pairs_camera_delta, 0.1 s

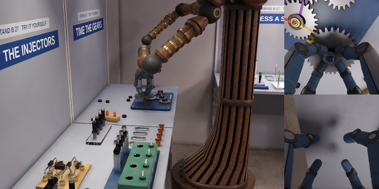R 36 -155 2717, 0 96 29, -80 17 -57, 78, tips 0 -49 179, 49 0 179, 0 49 179, -48 0 179. L 15 -14 2277, 1 96 28, 88 13 -45, 30, tips 0 24 178, 26 0 178, 0 -25 178, -24 0 178. Base. Camera 742, 0 -96 -29

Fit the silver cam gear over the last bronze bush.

R: position x=+0 y=+0 z=+0 thumb thumb_x=+0 thumb_y=+0 thumb_z=+0 index index_x=+0 index_y=+0 index_z=+0 middle middle_x=+0 middle_y=+0 middle_z=+0 ring ring_x=+0 ring_y=+0 ring_z=+0 | L: position x=-1 y=+11 z=+3 rotation rx=+0.1 ry=+0.0 rz=+0.1 grip=-15 thumb thumb_x=+0 thumb_y=-23 thumb_z=-14 index index_x=-33 index_y=+1 index_z=-21 middle middle_x=+0 middle_y=+33 middle_z=-21 ring ring_x=+31 ring_y=+2 ring_z=-20 | base forward=+0 left=+0 turn_left=+0.0
